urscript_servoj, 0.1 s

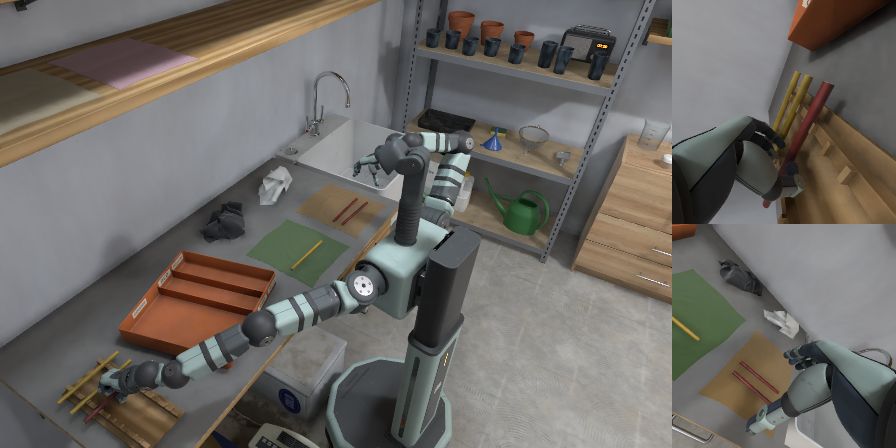R joints 170 52 68 128 84 -28 -16, 361 -220 1105, 1 1 -100, 100 0 1, 81, tips 13 -10 103, 18 89 104, 3 90 105, -11 90 102. L joints 119 69 -19 29 -32 -26 -44, 434 801 876, 18 35 -92, -96 -13 -24, 13, tips 14 -21 91, 14 -57 91, 6 -37 62, -8 -34 56. Torso joints 625. Base. Camera -448 985 2039, 48 -62 -62, -77 -63 3
servoj([2.9728, 0.9029, 1.1901, 2.2427, 1.4624, -0.4912, -0.2842]) # right
rq_move(0) # right
set_thumb([0.013, -0.010, 0.103]) # right
set_index([0.018, 0.089, 0.104]) # right
set_middle([0.003, 0.090, 0.105]) # right
set_ring([-0.011, 0.090, 0.102]) # right
servoj([2.0819, 1.2075, -0.3396, 0.5094, -0.5509, -0.4487, -0.7677]) # left
rq_move(213) # left
set_thumb([0.014, -0.021, 0.091]) # left
set_index([0.014, -0.057, 0.091]) # left
set_middle([0.006, -0.037, 0.062]) # left
set_ring([-0.008, -0.034, 0.056]) # left
set_torso([0.625])
set_base([0.000, 0.000, 0.0000])

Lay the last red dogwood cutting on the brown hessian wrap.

servoj([2.0502, 1.2140, -0.3029, 0.5054, -0.5457, -0.4437, -0.7793]) # left
rq_move(212) # left
set_middle([0.005, -0.037, 0.063]) # left
set_base([0.000, 0.000, 0.0001])
